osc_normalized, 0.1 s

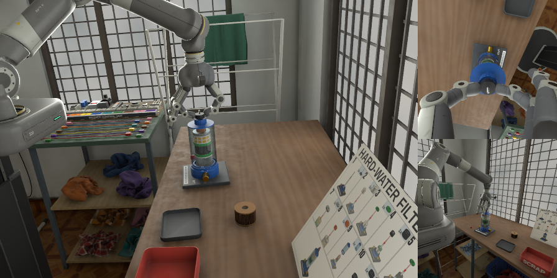R 575 238 1061, 0 0 -100, -93 -36 0, 25, tips 0 -24 157, 30 94 176, 0 25 160, -30 95 176. Base. Camera 844 -839 1437, -21 90 -38, 98 19 -8

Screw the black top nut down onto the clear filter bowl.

[0.000, 0.000, 0.000, -0.012, 0.001, 0.046, 0.61, 0.000, -0.008, 0.000, 0.000, 0.000, 0.000, 0.000, 0.011, 0.001, 0.000, 0.000, 0.000, 0.000, 0.000, 0.000]
